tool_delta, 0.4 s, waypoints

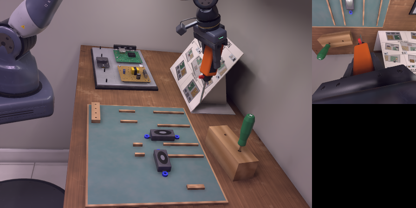R 231 357 966, 32 93 18, -47 -1 88, 42. Base. Camera 635, 7 48 87, 99 -14 0

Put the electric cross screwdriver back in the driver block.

R478394517507499514490
